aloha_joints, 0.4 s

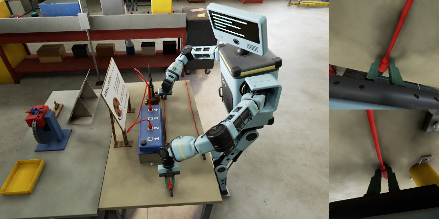R joints 87 42 -109 91 -125 77 -37, 485 -342 18, 14 -41 -90, 98 17 8, 16. L joints 94 47 -121 76 -108 69 -45, 480 476 17, -5 42 -90, -100 -10 1, 23. Torso joints 498. Base. Camera 524 1100 1083, -3 -77 -64, -100 5 -1
[1.646, 0.828, -2.113, 1.326, -1.885, 1.210, -0.782, 0.21, 1.517, 0.734, -1.903, 1.581, -2.181, 1.352, -0.652, 0.15, 0.498, 0.000, 0.000, 0.000]

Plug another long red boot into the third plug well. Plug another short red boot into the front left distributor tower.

[1.664, 0.859, -2.105, 1.366, -1.883, 1.211, -0.778, 0.00, 1.528, 0.762, -1.888, 1.608, -2.161, 1.350, -0.654, 0.00, 0.498, 0.000, 0.000, 0.000]
